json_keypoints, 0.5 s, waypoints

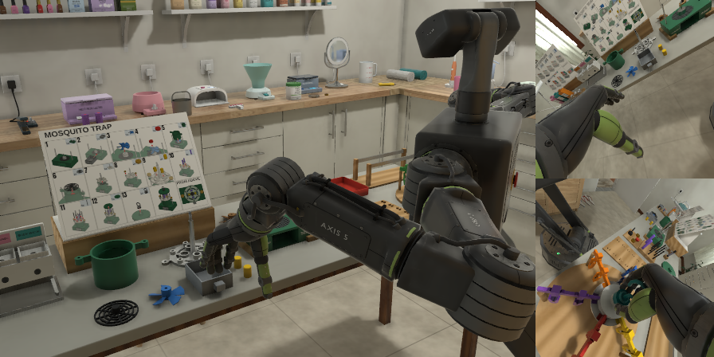R 172 -637 126, -1 0 -100, 35 94 -1, 27, tips 16 26 124, 21 68 126, 4 68 125, -13 62 121, -28 63 110. L 287 451 219, 0 0 -100, -94 35 0, 96, tips 15 12 123, 21 -106 124, 4 -106 125, -13 -107 122, -28 -104 102. Base. Camera -113 1055 646, 47 -82 -33, -87 -49 -2
{"right": {"points": [173.4, -636.9, 246.3, 164.1, -659.4, 126.5, 180.8, -615.5, 126.1], "thumb": [15.6, 26.5, 124.1], "index": [21.1, 68.5, 125.7], "middle": [4.2, 68.3, 125.5], "ring": [-13.0, 61.7, 121.3], "little": [-27.9, 63.4, 109.6]}, "left": {"points": [287.0, 451.6, 339.3, 232.5, 471.2, 219.3, 341.3, 431.1, 219.3], "thumb": [15.1, 12.0, 123.1], "index": [21.1, -105.7, 124.2], "middle": [4.0, -106.2, 125.3], "ring": [-12.5, -106.9, 121.5], "little": [-28.1, -104.4, 102.2]}, "base": [0.0, 0.0, 0.000]}

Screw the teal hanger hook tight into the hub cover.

{"right": {"points": [173.6, -635.9, 245.4, 156.6, -636.7, 125.6, 187.8, -635.3, 125.3], "thumb": [17.4, 53.7, 114.0], "index": [20.2, 49.2, 119.8], "middle": [4.2, 58.3, 121.5], "ring": [-13.0, 61.6, 121.4], "little": [-27.9, 63.3, 109.7]}, "left": {"points": [287.3, 451.6, 339.3, 232.7, 471.1, 219.3, 341.5, 431.1, 219.3]}, "base": [0.1, 0.0, 0.000]}
